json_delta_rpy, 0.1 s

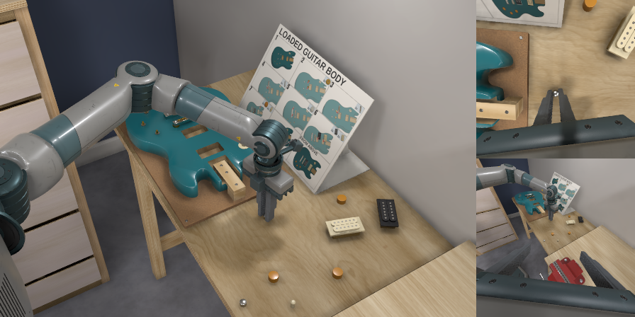R 551 -69 368, 14 73 -67, 98 -21 -3, 128. L 589 468 17, 0 0 -100, 65 -76 0, 15. Base. Camera 491 -440 1101, 2 72 -70, 100 -4 -1

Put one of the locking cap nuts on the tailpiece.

{"left": {"position": {"x": -0.4, "y": 0.6, "z": 11.4}, "rotation": {"roll": 0.0, "pitch": 0.0, "yaw": 0.3}, "grip": 0.06}}
